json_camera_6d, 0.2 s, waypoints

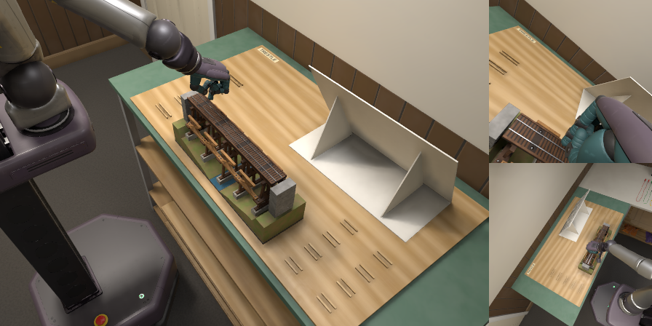R -85 -169 1015, -1 67 74, 81 -43 40, 0, tips 21 44 80, 17 47 124, 6 43 74, -10 40 66, -22 38 60. Base. Camera 861, 0 -67 -74
{"arm": {"position": [-0.085, -0.169, 1.015], "rotation": [-0.586, -0.604, 0.540, 0.810, -0.431, 0.397], "gripper": 0.000, "thumb": [0.021, 0.044, 0.080], "index": [0.017, 0.047, 0.124], "middle": [0.006, 0.043, 0.074], "ring": [-0.010, 0.040, 0.066], "little": [-0.022, 0.038, 0.060]}, "base": [0.000, 0.000, 0.000]}

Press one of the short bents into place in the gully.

{"arm": {"position": [-0.090, -0.191, 1.052], "rotation": [-0.579, -0.605, 0.547, 0.815, -0.431, 0.387], "gripper": 0.000, "thumb": [0.021, 0.044, 0.080], "index": [0.017, 0.048, 0.124], "middle": [0.006, 0.043, 0.074], "ring": [-0.010, 0.040, 0.066], "little": [-0.022, 0.039, 0.059]}, "base": [0.000, 0.000, 0.000]}
